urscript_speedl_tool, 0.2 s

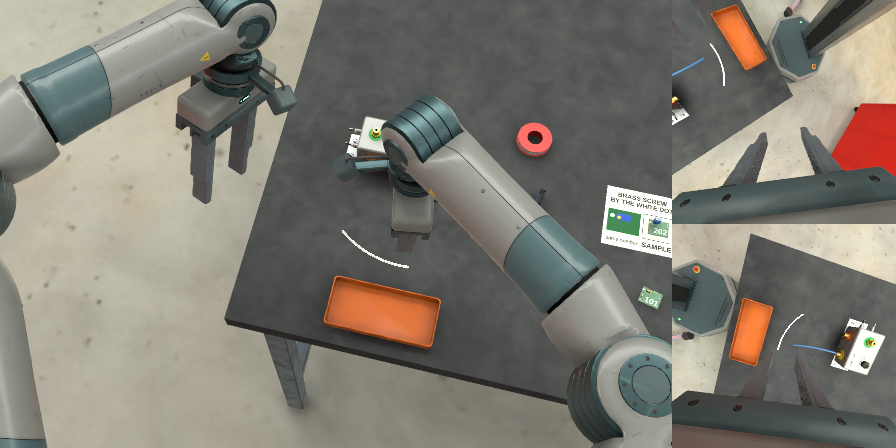R 88 1020 433, 0 100 0, 8 0 100, 40. L -160 937 472, -18 94 -29, -56 -34 -76, 61. Camera 1133, -1 92 40, 100 1 0

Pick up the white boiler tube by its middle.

speedl(in_tool([0.060, -0.005, 0.055, 0.01, 0.02, 0.64]), a=5) # right
rq_move(182) # right
speedl(in_tool([0.022, -0.037, -0.009, -0.12, 0.13, -0.68]), a=5) # left
rq_move(140) # left
